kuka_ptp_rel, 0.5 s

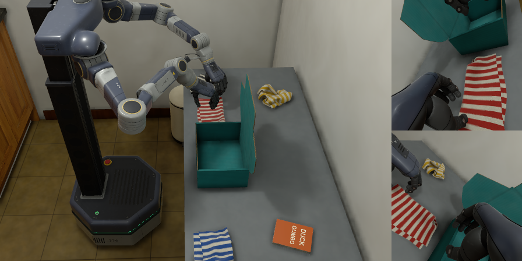R joints 51 82 -93 111 51 -67 56, 497 -150 985, 1 0 -100, 98 18 1, 35, tips 15 22 124, 21 71 125, 4 71 125, -13 72 122, -27 74 110. L joints 35 67 -91 84 68 -49 -2, 540 49 893, 0 0 -100, -64 77 0, 34, tips 15 -22 124, 21 -72 125, 4 -72 125, -13 -72 122, -27 -74 109. Torso joints 609. Base. Camera 464 -1420 2044, 0 72 -69, 100 0 0

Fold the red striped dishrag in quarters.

R: PTP_REL {A1 10.02, A2 1.02, A3 1.34, A4 5.35, A5 4.58, A6 1.20, A7 -6.23}
R: GRIP(35.0)
L: PTP_REL {A1 -4.07, A2 -0.49, A3 2.95, A4 -5.67, A5 13.88, A6 -3.57, A7 -24.76}
L: GRIP(34.7)
